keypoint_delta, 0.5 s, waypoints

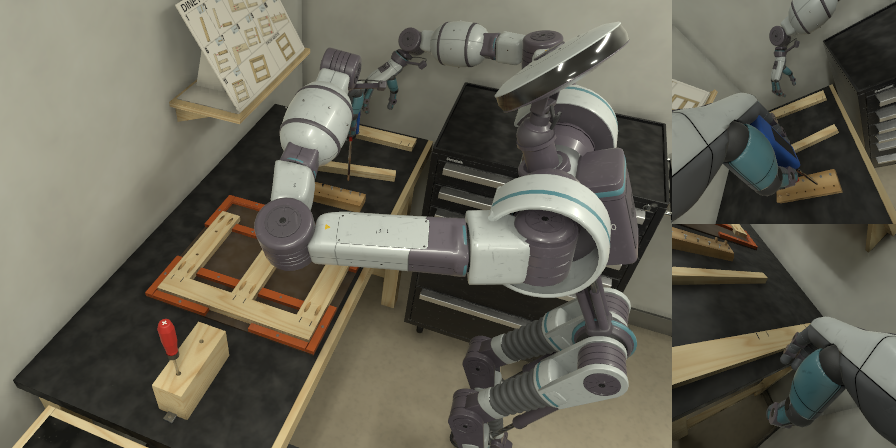R 183 1086 1859, 0 100 -1, -96 0 -28, 69, tips 21 13 153, 30 103 155, 5 103 155. L 69 858 1372, 2 100 1, -12 1 -99, 35, tips 22 -31 153, 29 -87 155, 6 -86 153. Base. Camera 1154, 2 66 75, 100 -3 0

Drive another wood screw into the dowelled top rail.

R500500500496500499505500501t500500500m500500500 L506527522503501517500500487t500463487i501524493m501517494 B500500500
